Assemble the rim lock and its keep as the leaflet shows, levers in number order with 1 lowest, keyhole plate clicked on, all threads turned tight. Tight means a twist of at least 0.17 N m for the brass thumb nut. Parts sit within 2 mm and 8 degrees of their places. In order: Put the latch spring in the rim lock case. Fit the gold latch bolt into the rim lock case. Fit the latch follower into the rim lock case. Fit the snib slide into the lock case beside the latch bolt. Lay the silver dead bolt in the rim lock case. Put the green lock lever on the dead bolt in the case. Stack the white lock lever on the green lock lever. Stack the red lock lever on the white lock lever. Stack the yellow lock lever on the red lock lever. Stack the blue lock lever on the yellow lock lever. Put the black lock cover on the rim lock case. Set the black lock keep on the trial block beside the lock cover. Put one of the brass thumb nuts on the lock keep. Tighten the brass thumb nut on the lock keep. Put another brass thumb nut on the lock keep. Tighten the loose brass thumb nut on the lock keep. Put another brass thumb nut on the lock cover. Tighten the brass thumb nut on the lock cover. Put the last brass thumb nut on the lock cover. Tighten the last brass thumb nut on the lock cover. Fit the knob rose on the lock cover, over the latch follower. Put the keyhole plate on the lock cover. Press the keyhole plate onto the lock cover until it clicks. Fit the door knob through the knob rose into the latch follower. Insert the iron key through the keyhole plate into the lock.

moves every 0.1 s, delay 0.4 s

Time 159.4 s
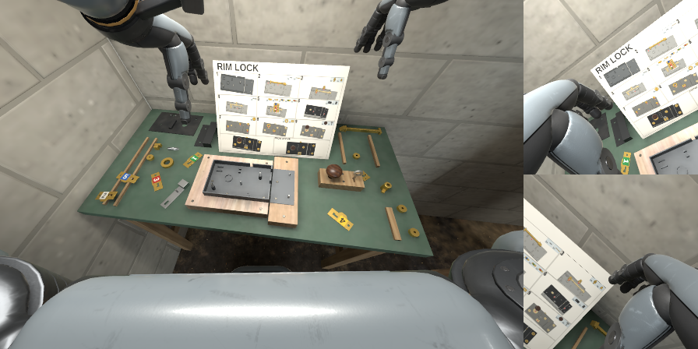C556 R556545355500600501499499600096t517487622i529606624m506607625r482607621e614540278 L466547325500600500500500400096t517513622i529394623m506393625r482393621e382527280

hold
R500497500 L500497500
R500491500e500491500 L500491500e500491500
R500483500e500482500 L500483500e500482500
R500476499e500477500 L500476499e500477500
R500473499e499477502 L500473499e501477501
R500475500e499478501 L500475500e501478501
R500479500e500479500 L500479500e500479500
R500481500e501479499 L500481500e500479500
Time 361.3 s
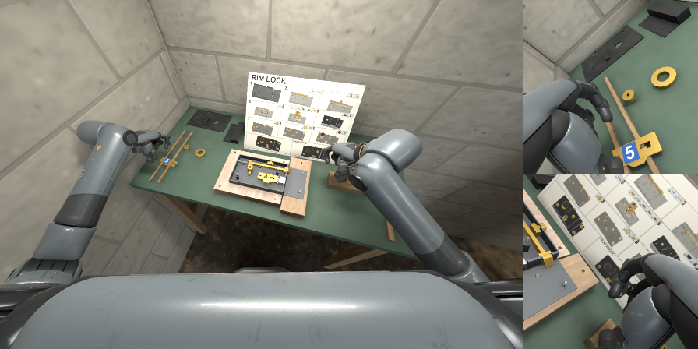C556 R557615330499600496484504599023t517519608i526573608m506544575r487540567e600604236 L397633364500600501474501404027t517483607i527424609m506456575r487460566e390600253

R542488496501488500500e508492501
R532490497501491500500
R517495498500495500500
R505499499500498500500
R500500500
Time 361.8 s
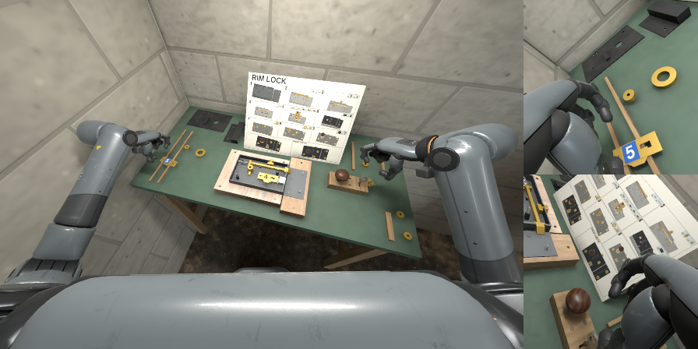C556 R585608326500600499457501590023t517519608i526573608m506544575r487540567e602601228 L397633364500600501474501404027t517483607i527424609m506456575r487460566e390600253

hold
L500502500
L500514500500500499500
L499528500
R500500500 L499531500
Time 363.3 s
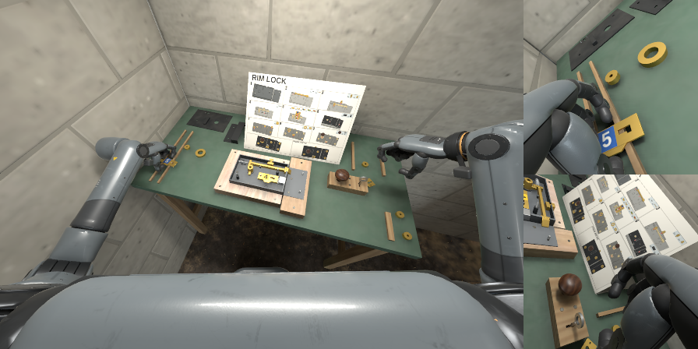C556 R593606326500600500449500586023t517519608i526573608m506544575r487540567e604599228 L397648364501600502474502404026t517483607i527425608m506456575r487460566e394603252

Lt500497500i499505500
Lt500498500i499504501
Lt500498500i499504501
Lt500498500i500504501
Lt500497500i500504500
Lt500500499i500501500
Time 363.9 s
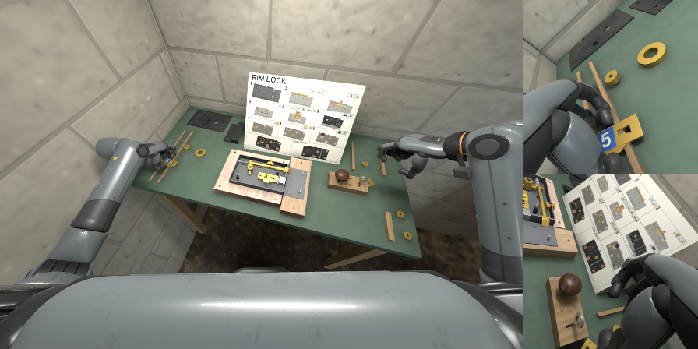C556 R593606325500600500449500586023t517519608i526573608m506544575r487540567e604599228 L397648364501600501474502404019t517478607i526429608m506456575r487460566e394603252

Lt501497499i500503499m500500498r500500498
Lm500500497r500500497
Lt501496499i500504499m500500497r500500497
Lm500500497r500500497
Lm500500497r500500497
Lt500497499m500500497r500500497
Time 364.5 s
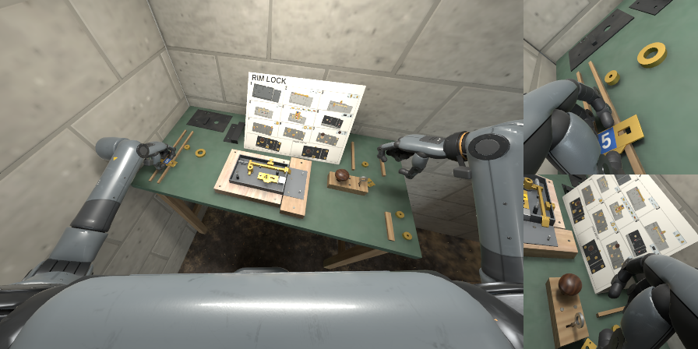C556 R593606326499600500449500586023t517519608i526573608m506544575r487540567e604599228 L397648364501600501474502404016t517477607i526433609m506456574r487459565e394603252

L499501500
L500496500m500500498r500499498
L500491500
L500489500
L501488499t501496499i500505498m500499498r500499499
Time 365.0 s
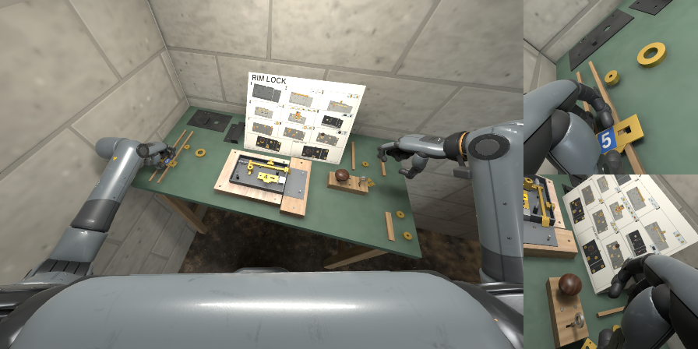C556 R593606326499600500449500586023t517519608i526573608m506544575r487540567e604599228 L397648364501600501474502404016t517476608i526432609m506456569r487459560e394603252

L503478499500499499500
L507468499
L517463496500498500500m500500498r500499498
L529465493
L541475490500498500500
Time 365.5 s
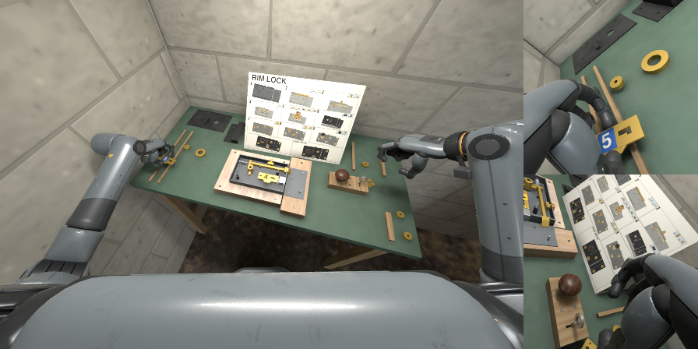C556 R593606325500600500449500586023t517519608i526573608m506544575r487540567e604599228 L398643364501600501474501403016t517476608i526432609m506456566r487458558e393603252

L548487488500497500500
L550496488
L551499488500498500500
L551500487500498500500
L552500487500498499500
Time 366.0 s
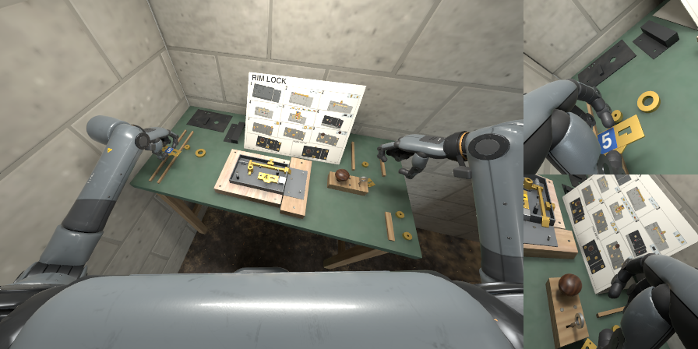C556 R593606326500600500449500586023t517519608i526573608m506544575r487540567e604599228 L412626360501600502478502403016t517476608i526433609m506455564r486457556e392602251

L552500488500498499500e521513505
L552500488500498500500
L551500487500498500500
L551500487500498500500
L551500487500498500500
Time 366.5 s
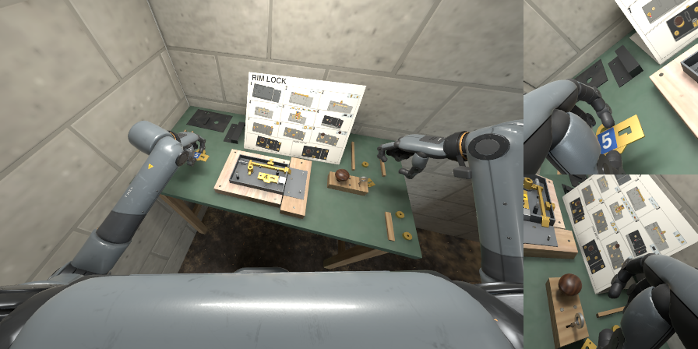C556 R593606326500600500449500586023t517519608i526573608m506544575r487540567e604599228 L440626353501600502482502402016t517476608i526433609m506455564r486457556e400608251

L551500487500498500500
L551500488500498500500
L551501488500498500500
L551502487500498499500
L549505487500498499500
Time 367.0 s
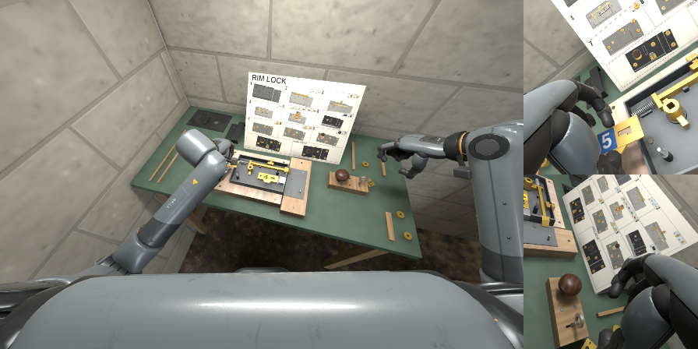C556 R593606325500600500449500586023t517519608i526573608m506544575r487540567e604599228 L469625346501600502486502401016t517476608i526433609m506455564r486457556e412614255

L542514489500498500500
L532521492500498500500
L517518496e506501500
L505509498
L500503500
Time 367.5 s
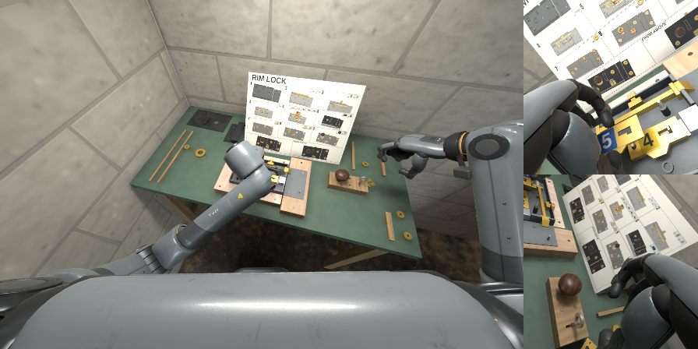C556 R593606325500600500449500586023t517519608i526573608m506544575r487540567e604599228 L496627339502600502491502400016t517476608i526433609m506455564r486457556e428617261

L499501500
hold
hold
L499500500
L499502500499500500500
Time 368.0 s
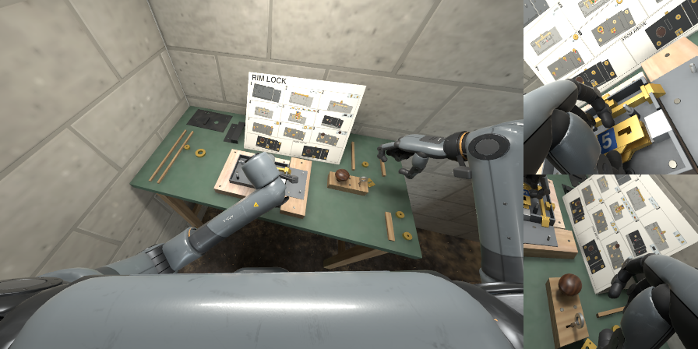C556 R593606325500600500449500586023t517519608i526573608m506544575r487540567e604599228 L503633337502600502492502400016t517476608i526433609m506455564r486457556e432618261

L499504499
L500504499
L500504500497500500500
L500504501494500501500e502497509
L500503501494500501500e500496512
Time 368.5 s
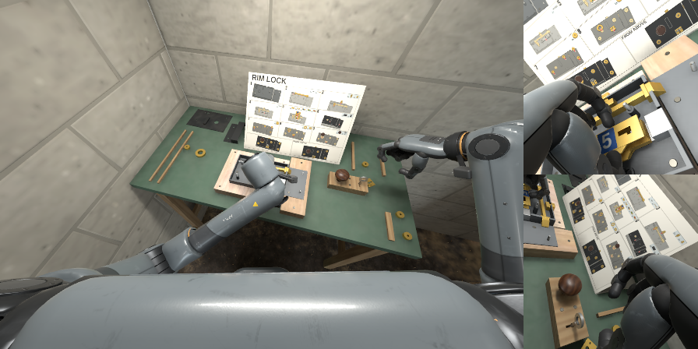C556 R593606325500600500449500586023t517519608i526573608m506544575r487540567e604599228 L502634337502600501492501400016t517476608i526433609m506455564r486457556e432618261

L500502501497500501500
hold
hold
Lt500497499i500503499
Lt500499500i500501500
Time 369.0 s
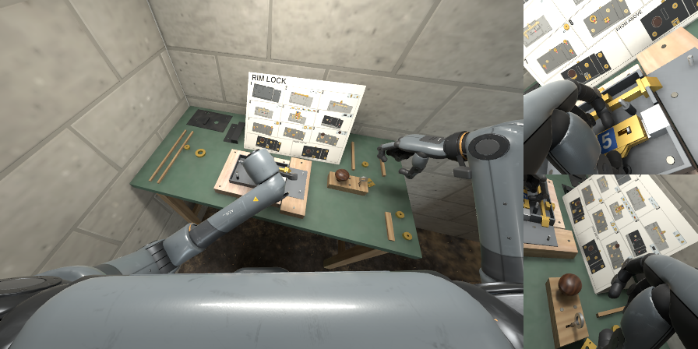C556 R593606325500600500449500586023t517519608i526573608m506544575r487540567e604599228 L502636337501600494492494400016t517477608i526433609m506455564r486457556e432617263

Lt500501500i500499500
Lt500502500i500498500
Lt500503500i500497500
Li500496500m500501503r500501502
Lt500501499m500500506r500501505
Lm500501507r500501505
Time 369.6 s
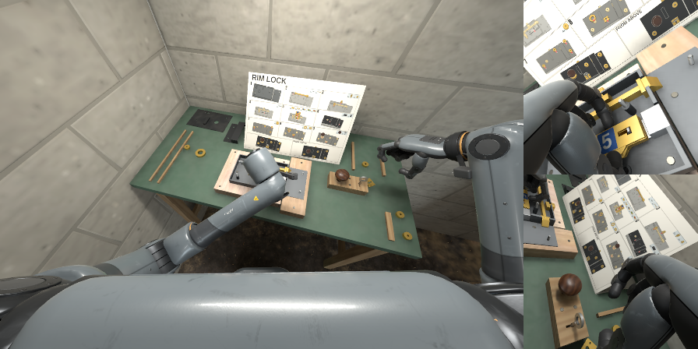C556 R593606325500600500449500586023t517519608i526573608m506544575r487540567e604599228 L502636337500600494492494400017t517477608i526433609m506455564r486457556e432617264

L499499500m500500506r500501505
L500493500m500500505r500501505
L498487501500498500500r500501504
L490484508500491499500r500501503e495494512
L479486516500484498500m500500501e491493514
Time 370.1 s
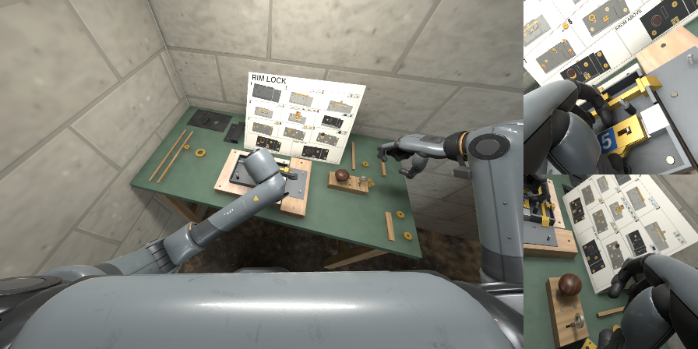C556 R593606325500600500449500586023t517519608i526573608m506544575r487540567e604599228 L502636337500600494492494401021t517480608i526428609m506456569r487458561e432617264

L468491523500479497500
L461497527501476497500
L458501529502474497500
L458502529502473497500
L458503529502474497500
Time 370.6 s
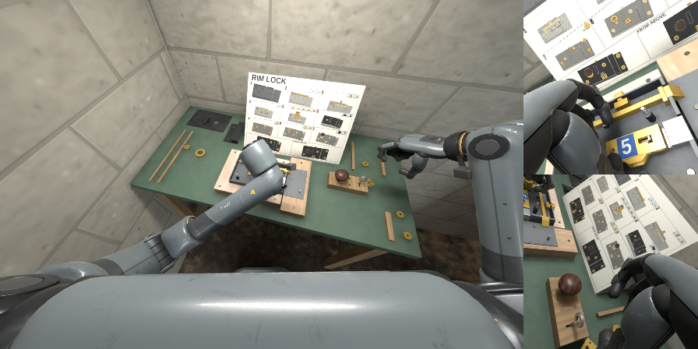C556 R593606326499600500449500586023t517519608i526573608m506544575r487540567e604599228 L498630341503600494505494400021t517480607i526428609m506456574r487460566e431615268

L458503530503474498500e500496508
L459503529503474498500e500495511
L458503529503473498500e502494513
L459503529504474498500e502492515
L459503529504474499500e499490518
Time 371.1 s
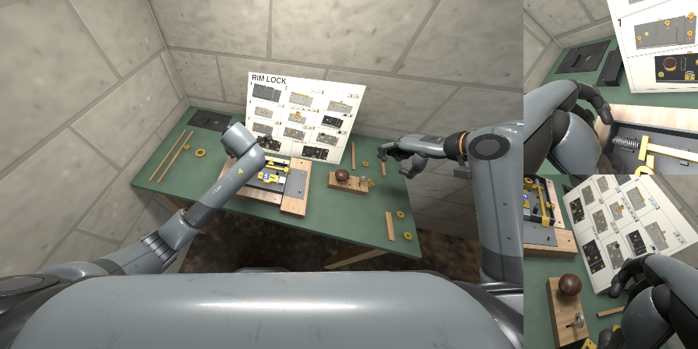C556 R593606326500600500449500586023t517519608i526573608m506544575r487540567e604599228 L476630357511599499550494414021t517480607i526428609m506456575r487460567e431615269

L458502529504474499500e495486522
L458502528504474499500e497485523
L459502528504474499500e502484523
L462503526504475500500e505483524
L468502523504479500500
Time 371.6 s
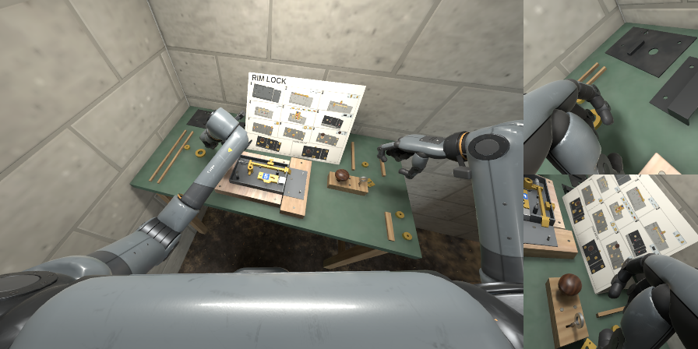C556 R593606326500600500449500586023t517519608i526573608m506544575r487540567e604599228 L453633373513599511585494448021t517480607i526428609m506456575r487460567e431611277

L475501518503484500500
L486500510502491501500
hold
L500500499500500500500
hold
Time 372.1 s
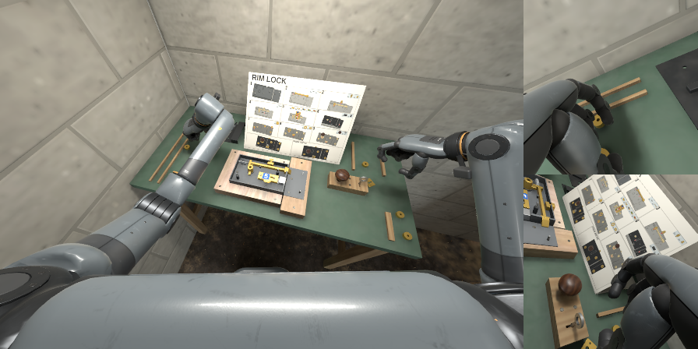C556 R593606325500600500449500586023t517519608i526573608m506544575r487540567e604599228 L434634387508597521599494489021t517480607i526428609m506456575r487460567e432602289

B501500500
B509500500
B523500500
B538500500
B549500500
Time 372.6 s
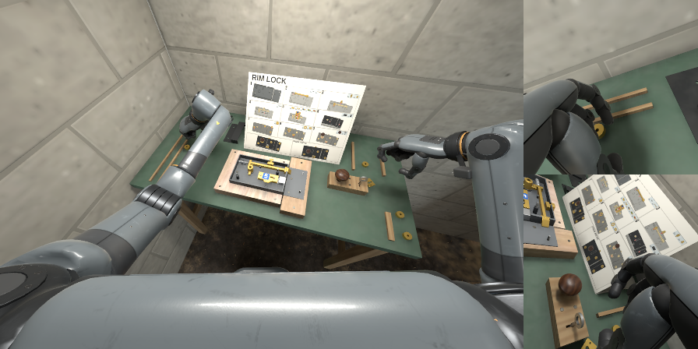C556 R593606326500600500449500586023t517519608i526573608m506544575r487540567e604599228 L429634391505597523600494500021t517480607i526428609m506456575r487460567e433599292

B554500500
B552500500
B544500500
B530500500
B514500500
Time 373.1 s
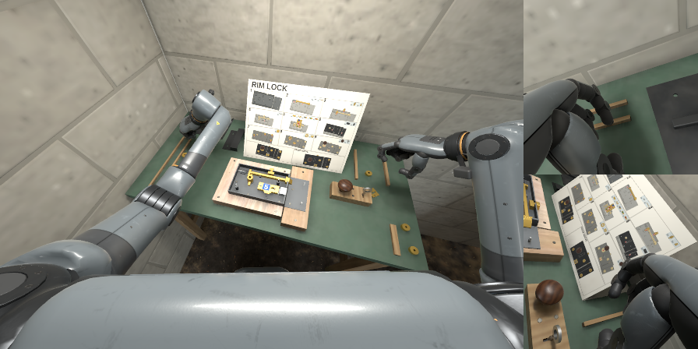C556 R593606326500600500449500586023t517519608i526573608m506544575r487540567e604599229 L429634391505597524600495500021t517480607i526428609m506456575r487460567e433600292

hold
hold
hold
hold
hold
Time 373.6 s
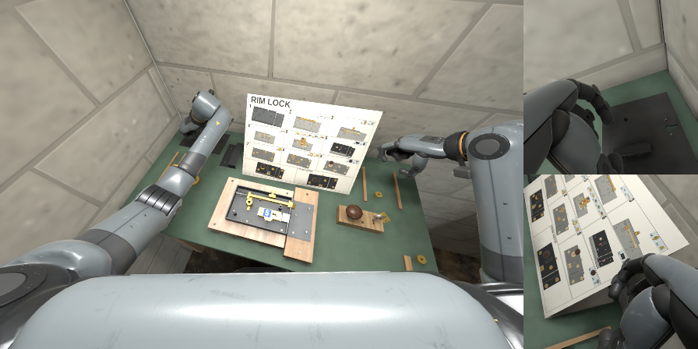C557 R593606325500600499449500586023t517519608i526573608m506544575r487540567e604599227 L429635390505597523600495500021t517480607i526428609m506456575r487460567e433599290

hold
hold
hold
hold
L500511514500501500500t500498500i500501500
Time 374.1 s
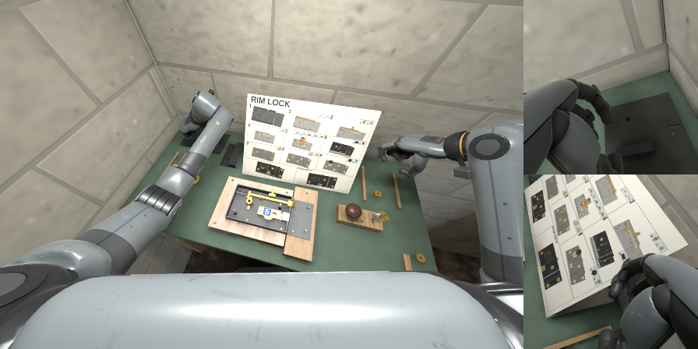C556 R593606325500600500449500586023t517519608i526573608m506544575r487540567e604599228 L429635391505597523600495500021t517480607i526428609m506456575r487460567e433600291

L501521525500502500500t500495500i499505500
L501522518
L500520506
L500518500t500500499
L499516499t501493498i500508497m500500498r500500498
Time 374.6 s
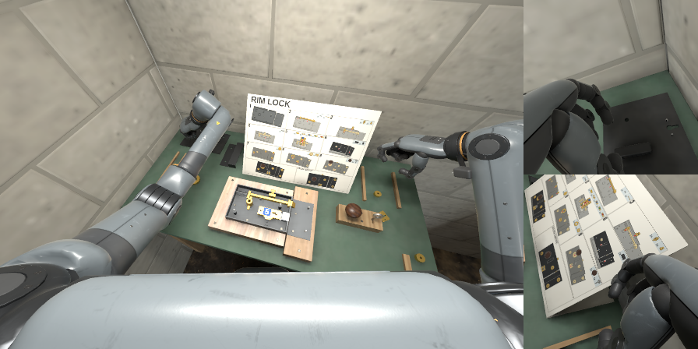C556 R593606326500600500449500586023t517519608i526573608m506544575r487540567e604599228 L429636393505597523600495499021t517479607i526428609m506456575r487460567e434598293

L499514500t500499500i500501500m500499500r500500501
L500511500t500495499i499506498m500500499r500500499
L500506500t499503501i500496501m500500501r500500501
hold
Lt500503501
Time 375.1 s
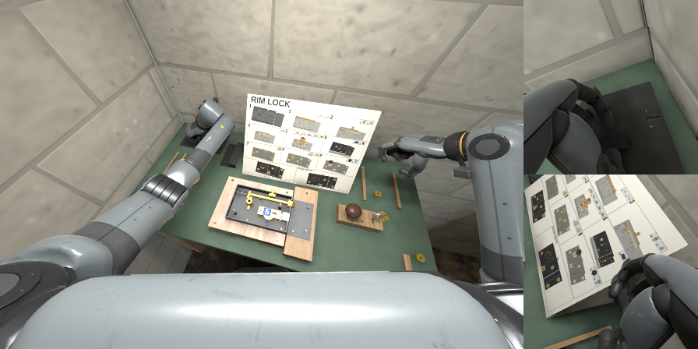C556 R593606326500600500449500586023t517519608i526573608m506544575r487540567e604599228 L429647398506597523600495498012t518474607i526435608m506456574r487460566e438595297

Lt500502501i500498501
Lt500499501i500502501
Lt500496501i500504501
Lt500496500i499505500
L500501500t500496500i499505500
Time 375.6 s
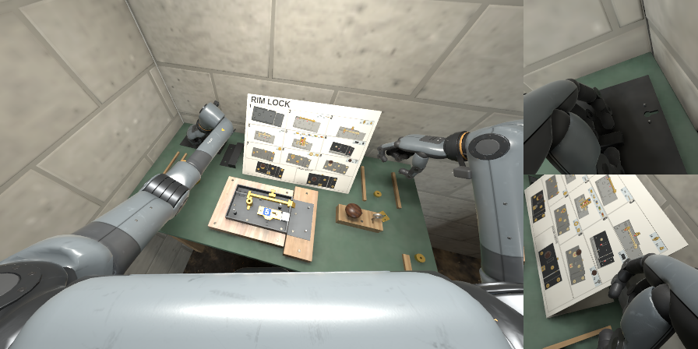C556 R593606326500600500449500586023t517519608i526573608m506544575r487540567e604599228 L429650398506597523600495498012t517473607i526434608m506456575r487460567e438595297

Li500505500
Li500505500
Lt500504500i499505500
Lt501499499i500503498
Lt501489495i499510493m500500498r500500498
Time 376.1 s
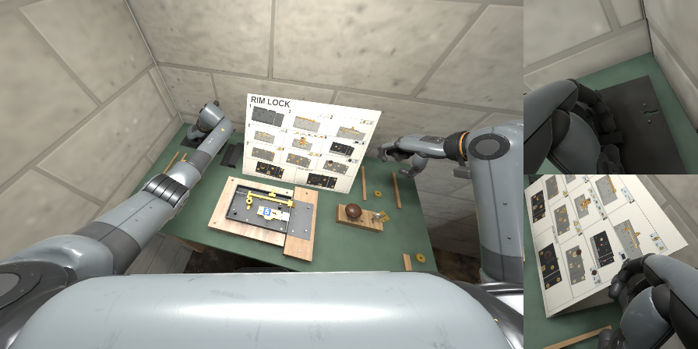C556 R593606326500600500449500586023t517519608i526573608m506544575r487540567e604599228 L429650398506597523600495498006t517470608i525440609m506456575r487460567e438595297

Lt503481491i499516488m500500497r500500497
Lt503480490i499518487m500500497r500500497
Lt503479489i498520486m500500497r500500497
Lm500500497r500500497
Lm500500497r500500497
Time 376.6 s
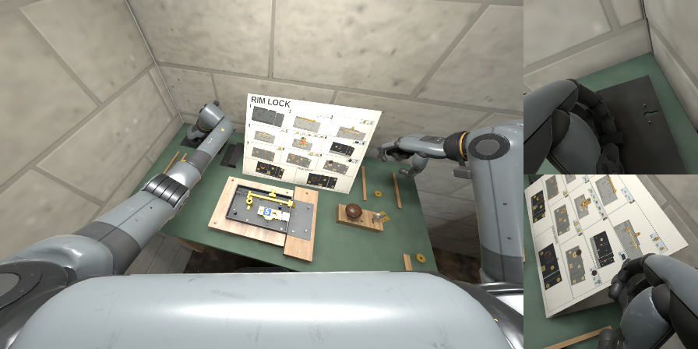C556 R593606325500600500449500586023t517519608i526573608m506544575r487540567e604599228 L429650398506597523600495498003t517469607i525444608m506456574r487460566e438595296

Lt504479489m500500497r500500497
L500500500
L500496500m500500497r500499497
L500491500
L500483501t504479488m500500497
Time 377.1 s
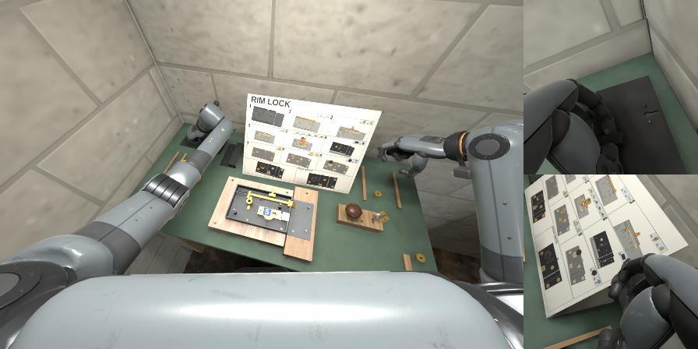C556 R593606326500600500449500586023t517519608i526573608m506544575r487540567e604599228 L429650398506597523600495498002t517468607i525444609m506456569r487460561e438595297

L501476499500502500500m500499498r500499499
L503473490500511500500
L506476479500520499500
L506482471500524499500e471527464
L508487467499526499500e472524462
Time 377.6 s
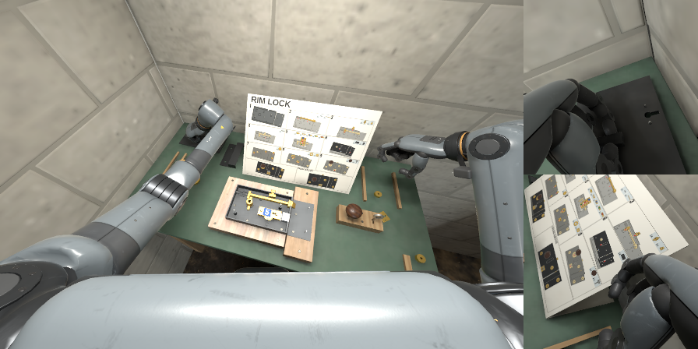C556 R593606325500600500449500586023t517519608i526573608m506544575r487540567e605599228 L429646397506597523600495498002t517468608i525444610m506456565r487459557e438595296

L509491466499526499500e474520463
L510493466499526499500
L510493466499526500500
L510493466499526499500
L510493466499526499500
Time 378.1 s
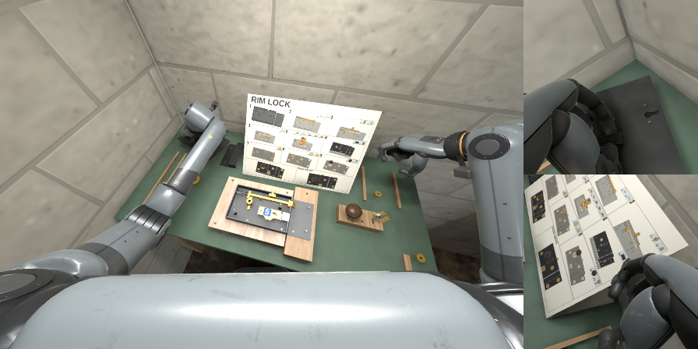C556 R594606325500600500449500586023t517519608i526573608m506544575r487540567e605599228 L432637384515597519591494460002t516468608i525444610m506455564r487458557e426606281

L510494467499526499500
L512494468498526499500e478498472
L514493468498526499500e478495475
L516493469499526499500e481495478
L517493470499526499500e483494480
